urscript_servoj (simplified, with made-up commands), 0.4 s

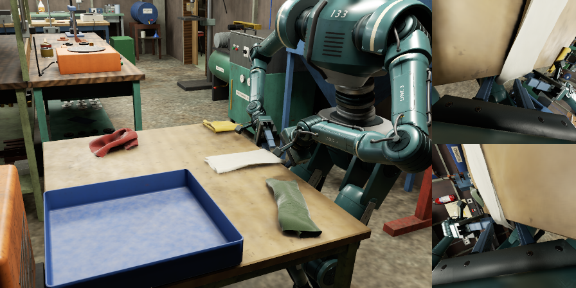R joints -9 64 -57 118 141 -17 -33, 205 -103 3, 20 90 -40, -10 -39 -92, 46. L joints 35 41 -91 124 45 -43 83, 207 -17 7, -7 -67 -74, 5 -74 67, 42. Torso joints 434. Base. Camera 873 958 518, -37 -85 -37, -92 40 2
right: servoj([-0.1556, 1.1176, -0.9881, 2.0603, 2.4627, -0.2881, -0.5779])
right: rq_move(149)
left: servoj([0.6158, 0.7179, -1.5826, 2.1695, 0.7792, -0.7427, 1.4540])
left: rq_move(158)
set_torso([0.434])
set_base([0.000, 0.000, 0.0000])

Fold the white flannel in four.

right: servoj([-0.1556, 1.1180, -0.9866, 2.0595, 2.4635, -0.2898, -0.5778])
right: rq_move(165)
left: rq_move(173)
